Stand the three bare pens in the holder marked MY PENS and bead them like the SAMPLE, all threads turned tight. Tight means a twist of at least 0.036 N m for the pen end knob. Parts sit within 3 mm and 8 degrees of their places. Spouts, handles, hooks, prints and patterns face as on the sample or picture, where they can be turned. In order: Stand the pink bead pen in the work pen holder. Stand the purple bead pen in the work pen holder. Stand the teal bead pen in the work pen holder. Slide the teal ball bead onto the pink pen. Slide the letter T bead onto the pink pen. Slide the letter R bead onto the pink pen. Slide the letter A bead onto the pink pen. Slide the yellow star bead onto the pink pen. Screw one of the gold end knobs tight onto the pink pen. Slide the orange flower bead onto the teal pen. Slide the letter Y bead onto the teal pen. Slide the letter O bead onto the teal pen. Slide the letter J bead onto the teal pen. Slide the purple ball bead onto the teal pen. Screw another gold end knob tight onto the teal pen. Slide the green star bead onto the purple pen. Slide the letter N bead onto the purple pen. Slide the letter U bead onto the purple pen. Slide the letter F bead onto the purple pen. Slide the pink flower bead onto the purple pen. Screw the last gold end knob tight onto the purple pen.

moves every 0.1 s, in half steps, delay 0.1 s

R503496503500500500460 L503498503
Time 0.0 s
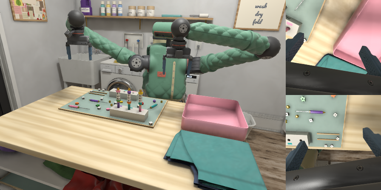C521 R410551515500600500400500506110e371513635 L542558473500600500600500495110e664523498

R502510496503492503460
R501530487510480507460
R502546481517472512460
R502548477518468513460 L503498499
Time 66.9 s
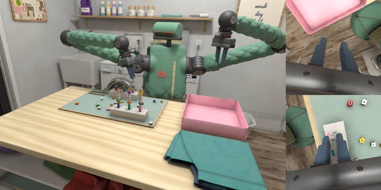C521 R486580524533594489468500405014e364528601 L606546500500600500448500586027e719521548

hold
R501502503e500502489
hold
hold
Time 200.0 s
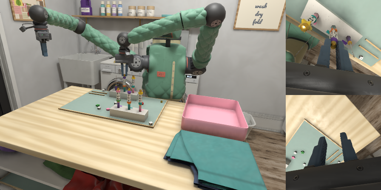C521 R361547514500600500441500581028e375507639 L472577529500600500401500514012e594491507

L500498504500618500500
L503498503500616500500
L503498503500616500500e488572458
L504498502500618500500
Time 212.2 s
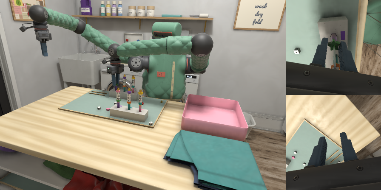C521 R361547514500600500441500581028e375507639 L458594534500600500560500580023e576522493

hold
L504494502
L504476502500498500500
L504450502500494500500
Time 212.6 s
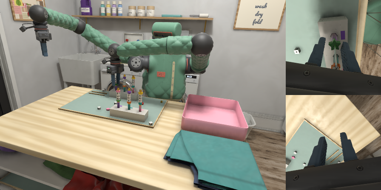C521 R361547514500600500441500581028e375507639 L458593534500600500560500580032e577521493

L503416497500488500500
L508396492500482500500
L517392477500480500500
L529400460500480500500
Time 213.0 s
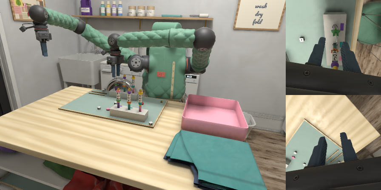C521 R361547514500600500441500581028e375507639 L459574532500600500551500586032e581513496

L541416437500476500500e546468505
L550438422500472500500e555478500
L555464411500472500500e556494492
L559482408500474500500e556508488
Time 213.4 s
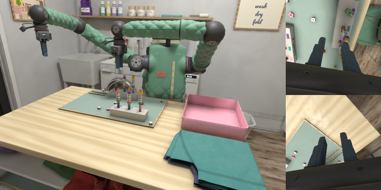C521 R361547514500600500441500581028e375507639 L468561516500600500534500594032e594507496

L560492404500478500500e557512486
L561498402498480499500
L560498404498480499500
L560500404500480500500
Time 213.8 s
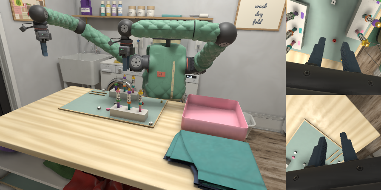C521 R361547514500600500441500581028e375507639 L480561496500600500519500598032e607509494

L561500402500480500500
L561500402498480499500
L560500404498480499500
L560500404500482500500e533516495
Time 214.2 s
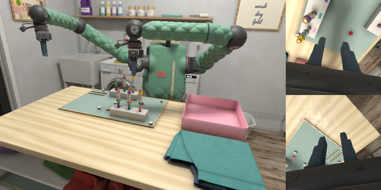C521 R361547514500600500441500581028e375507639 L492562476500600500505500600032e618512492

L563504403499480502500
L561510407497478501500
L559528408498474499500
L552546418498472499500
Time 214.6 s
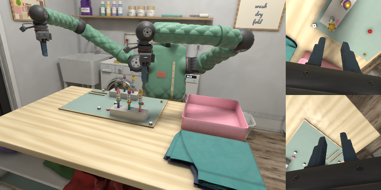C521 R361547514500600500441500581028e375507640 L504565456500600500489500599032e626516491

L542570431500474500500
L534588449500476500500
L523602469500478500500e500548480
L514608484498480499500
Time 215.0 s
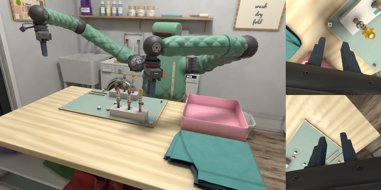C521 R361547514500600500441500581028e375507640 L511582444500600501472499596032e630524488

L506608496498482499500
L502606501500482500500
L501588503499484502500
L501564503499488502500
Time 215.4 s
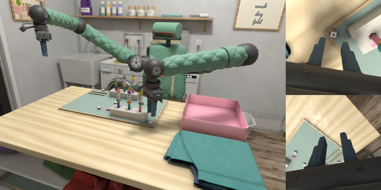C521 R361547514500600500441500581028e375507640 L511604443500600500460500592032e631533485

L503532503
hold
hold
hold
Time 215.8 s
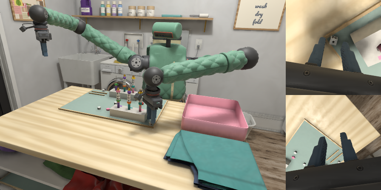C521 R361547514500600500441500581028e375507640 L512608443500600500458500591032e631535484

hold
L502498501500500500487
hold
hold
hold
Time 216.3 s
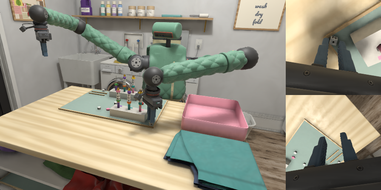C521 R361547514500600500441500581028e375507640 L511609443500600500458500591019e631536484

L503498503500496500500
L501500503500490500500
L502506501500490500500
L502514501e485506495
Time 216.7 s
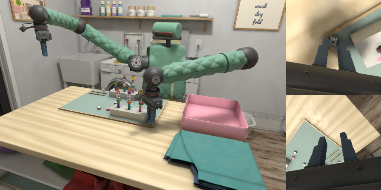C521 R361547514500600500441500581028e375507640 L511609443500600500453500588019e630536484

L503516503e485506495
Le486506496
hold
L502496501
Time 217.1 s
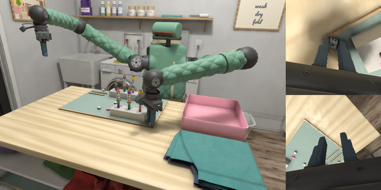C521 R361547514500600500441500581028e375507640 L512612443500600500453500588019e630535484

hold
L502498501498500499490
hold
hold
hold
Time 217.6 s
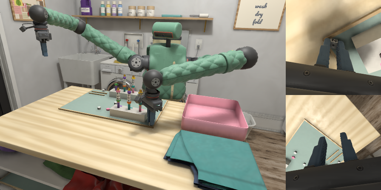C521 R361547514500600500441500581028e375507640 L511612443501600500453501588014e630535484

L501486503
L501468503500496500500
L502438501499492502500
L504412502499490502500
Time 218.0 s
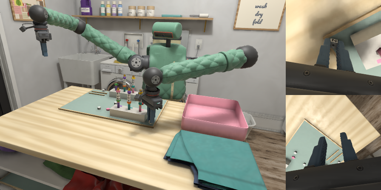C521 R361547514500600500441500581028e375507640 L511606443500600500451500587014e630532485

L503392503500486500500
L499388508500484500500
L492388518500484500500
L483390532500484500500e474448519
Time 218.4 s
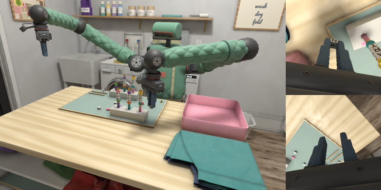C521 R361547514500600500441500581028e375507640 L511584445500600499442500581014e630522489

L475406552500480500500e468448518
L463424573500478500500e461452518
L455450587502476501500e459460514
L449472594502478501500
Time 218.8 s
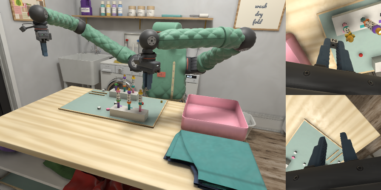C521 R361547514500600500441500581028e375507640 L503569458500600500430500572014e625511493

L447490599500480500500
L447500599500482500500
L445504603500484500500
L445506603502484501500
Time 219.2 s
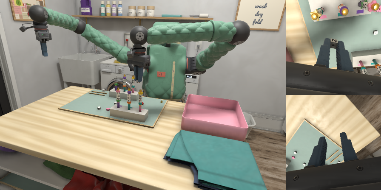C521 R361547514500600500441500581028e375507639 L492568478500600500421501562014e617504496

L446504601502484501500e437478514
L447504599502484501500
L447504603500484500500
L446504601499484502500
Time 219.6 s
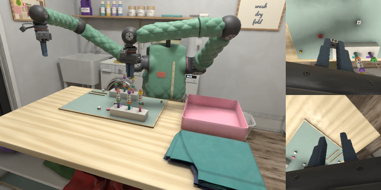C521 R361547514500600500441500581028e375507639 L480570498501600500415500552014e606498500

L447504599500484500500
L446506601500484500500
L445504603500484500500
L445504603501484503500
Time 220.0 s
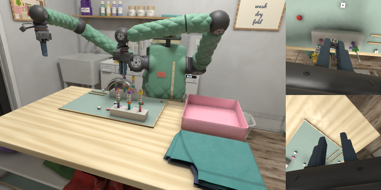C521 R361547514500600500441500581028e375507639 L469571519501600500409501542014e593493506

L452504593501484503500
L459504582500486500500e430484530
L470502561500490500500e441488524
L484498530e465500511
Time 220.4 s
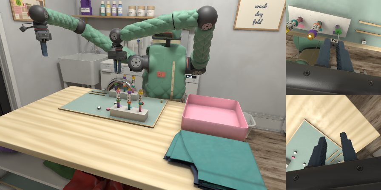C521 R361547514500600500441500581028e375506639 L460573535501600499406501533014e581488512

L499498508
hold
hold
hold
